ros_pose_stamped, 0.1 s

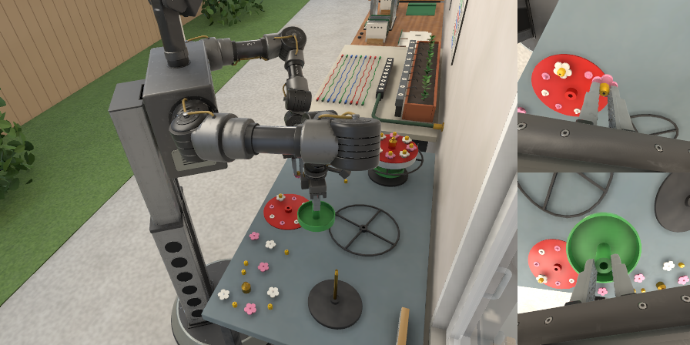R 382 -234 1006, 1 1 -100, -17 -99 -1, 22. L 399 56 910, -1 -17 -98, 100 -6 0, 14. Base. Camera 138 -1029 1805, 8 78 -62, 98 -17 -10
right_pose: {position: {x: 0.3817, y: -0.2343, z: 1.0056}, orientation: {x: -0.996, y: 0.084, z: -0.003, w: 0.003}}
right_gripper: {position: 0.0216}
left_pose: {position: {x: 0.3986, y: 0.0559, z: 0.9099}, orientation: {x: 0.727, y: 0.681, z: -0.063, w: 0.060}}
left_gripper: {position: 0.0137}
base: {forward: 0.0000, left: 0.0000, turn_left: 0.000}

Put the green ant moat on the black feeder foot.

right_pose: {position: {x: 0.3765, y: -0.2995, z: 1.0254}, orientation: {x: -0.996, y: 0.085, z: -0.002, w: 0.001}}
right_gripper: {position: 0.0000}
left_pose: {position: {x: 0.3381, y: 0.0265, z: 0.8918}, orientation: {x: 0.789, y: 0.609, z: -0.069, w: 0.054}}
left_gripper: {position: 0.0000}
base: {forward: -0.0001, left: 0.0000, turn_left: 0.000}
